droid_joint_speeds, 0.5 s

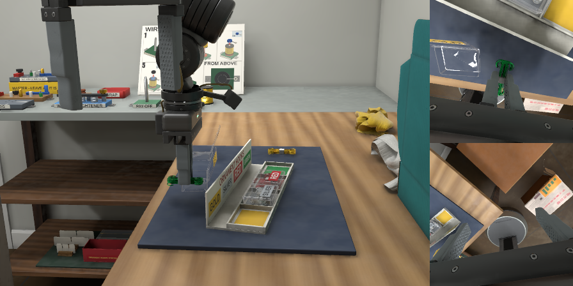R joints 43 -13 -12 68 -3 -113 20, 628 -81 1067, 0 0 -100, 0 -100 0, 110. L joints 56 28 -96 88 -65 -29 -2, 429 203 855, 0 0 -100, 54 -84 0, 11. Torso joints 945. Camera 987 -378 1138, -62 74 -27, 77 64 -2

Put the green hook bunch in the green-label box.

[0.00, 0.00, 0.00, 0.00, 0.00, 0.00, 0.00, 0.00, 0.03, 0.48, -0.21, 0.51, 0.19, -0.09, -1.16, 0.92, 0.000]
